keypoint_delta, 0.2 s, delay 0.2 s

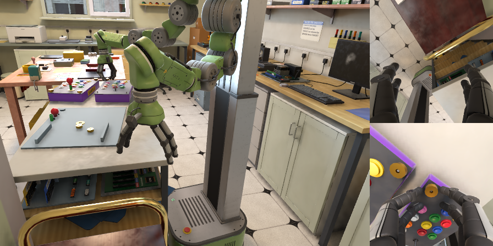R -488 420 1612, 10 99 -10, 73 0 68, 33, tips 18 -25 147, 18 24 146, -18 25 147, -18 -25 147. L -91 355 593, 0 100 0, -95 0 31, 126, tips 18 74 147, 18 -74 147, -18 -74 147, -18 74 147. Base. Camera 494, 1 41 91, 100 -3 0

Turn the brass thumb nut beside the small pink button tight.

R500500500524499519479499482t500534484i500455474m500454474r500545474 L500500500500500500500500500 B500500500
